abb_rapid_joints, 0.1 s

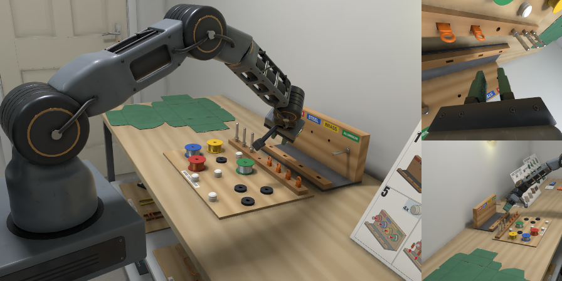R joints -2 60 70 65 35 -66, 718 121 915, 46 54 -71, -40 84 37, 24. Torso joints 541. Base. Camera -59 -633 1314, 53 76 -37, 82 -57 2
MoveAbsJ [-2.0,59.6,69.7,65.2,34.9,-66.2], vmax, fine, tool0;
g_MoveTo 23.8;
Set_torso [541.4];
Set_base [0.0,0.0,0.0];

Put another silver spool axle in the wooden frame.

MoveAbsJ [-5.4,59.7,65.6,50.2,36.2,-57.0], vmax, fine, tool0;
